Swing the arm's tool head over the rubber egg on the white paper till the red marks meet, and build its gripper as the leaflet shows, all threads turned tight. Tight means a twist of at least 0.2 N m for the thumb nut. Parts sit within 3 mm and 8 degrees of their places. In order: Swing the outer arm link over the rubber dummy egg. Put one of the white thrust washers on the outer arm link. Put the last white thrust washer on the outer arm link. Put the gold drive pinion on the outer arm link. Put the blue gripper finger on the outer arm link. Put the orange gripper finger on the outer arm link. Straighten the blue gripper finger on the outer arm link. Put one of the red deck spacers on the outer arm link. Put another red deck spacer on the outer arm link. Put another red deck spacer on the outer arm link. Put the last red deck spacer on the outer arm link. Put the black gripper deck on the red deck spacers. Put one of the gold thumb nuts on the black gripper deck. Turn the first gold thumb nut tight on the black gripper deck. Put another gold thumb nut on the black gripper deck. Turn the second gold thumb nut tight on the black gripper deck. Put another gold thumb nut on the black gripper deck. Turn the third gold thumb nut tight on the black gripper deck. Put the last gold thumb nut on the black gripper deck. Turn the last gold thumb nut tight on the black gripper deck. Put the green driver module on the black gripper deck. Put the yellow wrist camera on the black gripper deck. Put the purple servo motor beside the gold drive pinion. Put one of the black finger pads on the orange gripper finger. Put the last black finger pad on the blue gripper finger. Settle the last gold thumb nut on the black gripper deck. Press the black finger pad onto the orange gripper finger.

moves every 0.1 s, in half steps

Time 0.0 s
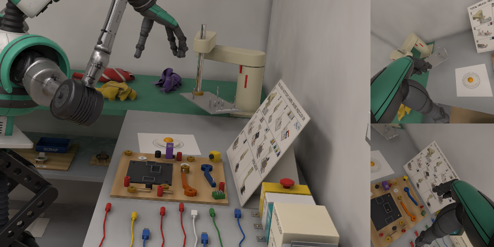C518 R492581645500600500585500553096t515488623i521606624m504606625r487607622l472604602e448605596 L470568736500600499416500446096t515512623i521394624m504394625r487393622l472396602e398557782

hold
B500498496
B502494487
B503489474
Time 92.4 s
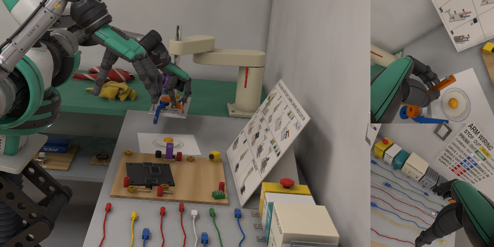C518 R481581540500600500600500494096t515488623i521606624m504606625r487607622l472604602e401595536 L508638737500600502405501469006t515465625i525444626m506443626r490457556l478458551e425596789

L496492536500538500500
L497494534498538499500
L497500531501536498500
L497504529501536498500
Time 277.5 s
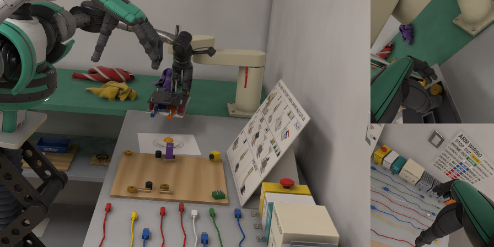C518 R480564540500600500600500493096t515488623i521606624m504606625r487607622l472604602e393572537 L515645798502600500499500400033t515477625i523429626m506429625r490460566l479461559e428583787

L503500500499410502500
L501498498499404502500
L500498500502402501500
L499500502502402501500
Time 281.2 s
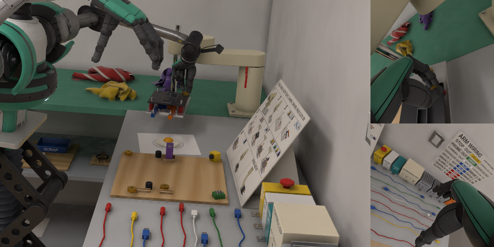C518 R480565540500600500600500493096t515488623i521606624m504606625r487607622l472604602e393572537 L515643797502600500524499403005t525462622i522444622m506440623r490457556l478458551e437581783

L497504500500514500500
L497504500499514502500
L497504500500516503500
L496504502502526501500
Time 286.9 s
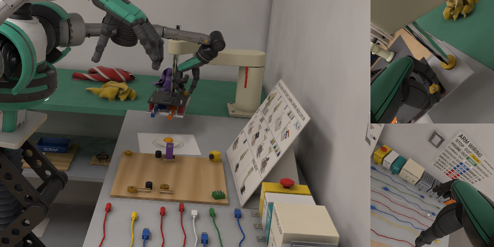C518 R480565540500600500600500493096t515488623i521606624m504606625r487607622l472604602e393572537 L515644797501600500596499472015t515469624i524442625m506436626r490460564l479461558e460587763

L500498500500506500500t502479493i498509497m499513495r500500497
L500500500500518500500t501478492i498510497m500513494r500500497l500500498
L499500502500530500500t501480493i499509497m500513495r500500497l500500498
L499502502500536500500t500484495i499506498m500510496r500500497l500500498e475480532
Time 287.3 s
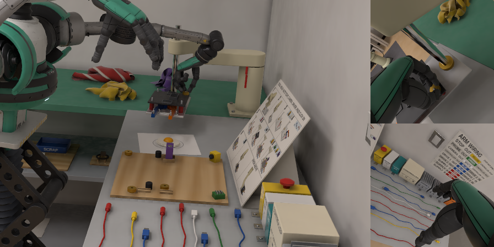C518 R480565540500600500600500493096t515488623i521606624m504606625r487607622l472604602e393572537 L515643797502600500592498461006t517464623i523446624m506439624r490460561l479460555e457586767

L499506502502540501500t500490497i499503499m500507498l500499498
L500506500500542500500t499489496i499503499r500499498l500499498
L500506500500536500500t498487496i499504499
L499506502499524502500t498486495m500507497r500498499
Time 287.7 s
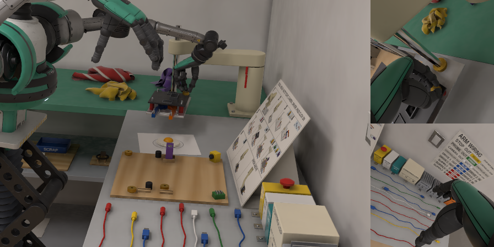C518 R480565540500600500600500493096t515488623i521606624m504606625r487607622l472604602e393572537 L515643797502600500578499438006t520465623i522447624m506441624r490459558l478459553e451582773

L499506502499518502500t497485495i499505498m500507497
L499506502500516500500t497484494i499505498m500508497
L499506502500514500500t497483493i499506497m500508496r499500499
L499506502499514502500r499499499l500500499
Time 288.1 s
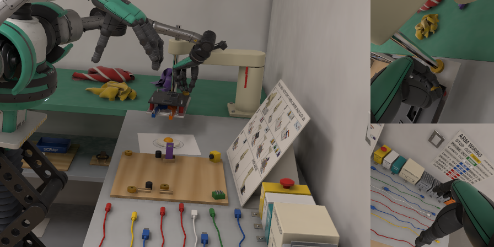C518 R480565540500600500600500493096t515488623i521606624m504606625r487607622l472604602e393572537 L515643797502600500571499429006t521465623i522447624m506441624r490458558l478459553e449582775

L500506500499514502500t496485494i500505498m500507497r500499498
L500506500500514500500m500506497
L499506502502514501500t495486495l500499499
L499506502502514501500i499504498
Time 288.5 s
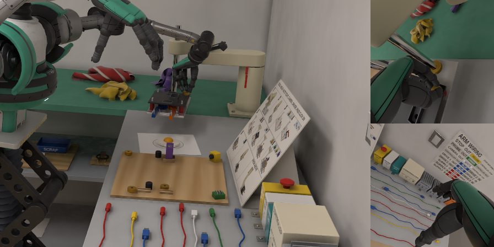C518 R480565540500600500600500493096t515488623i521606624m504606625r487607622l472604602e393572537 L515643797502600500563499423005t523464623i523447624m506441624r490457556l478459551e447581776

L499506502499514502500t494487495
L499506502499516502500i499504499
L499506502500522500500
L499506502500532500500
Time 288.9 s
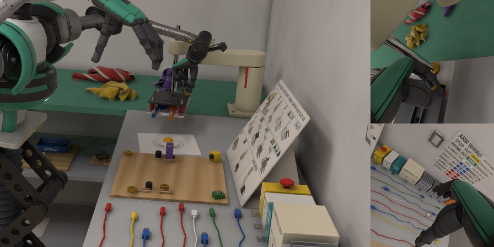C518 R480565540500600500600500493096t515488623i521606624m504606625r487607622l472604602e393572537 L515643797502600500554499416005t524464623i523447624m506441624r490457556l478458551e444581778

L500500500500494500500
hold
L500500500
hold
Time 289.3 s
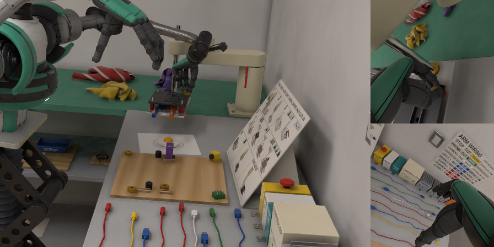C518 R481565540500600500600500493096t515488623i521606624m504606625r487607622l472604602e393572537 L516643797502600500556499417005t523464623i523447624m506441624r490457556l478458551e445581778

hold
L497500500500508500500
L497500500500514500500
L497500500499518502500
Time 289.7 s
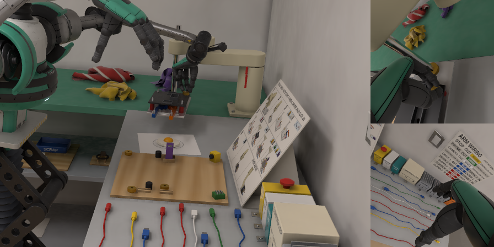C518 R480565540500600500600500493096t515488623i521606624m504606625r487607622l472604602e393572537 L515643797502600500552499415005t523464623i523447624m506441624r490457556l478458551e444581779

L497500500499518502500t494488496i499503498m500505498
L498500499500518500500
L498500499500516500500t493489496
L497500500500514500500t493489496
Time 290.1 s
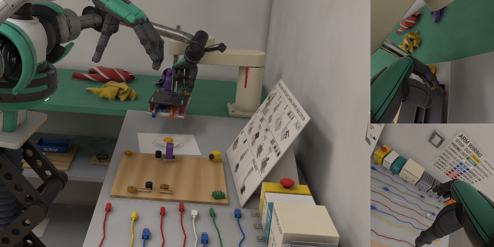C518 R480565540500600500600500493096t515488623i521606624m504606625r487607622l472604602e393572537 L516643797502600500541499409004t524463623i522447624m506441624r490457556l478458551e441581780

L496500499500510500500t493488496m500506498
L496500499500506500500t493487495i500504498m500506497
L496500499500506500500
L496500499500506500500t493487495
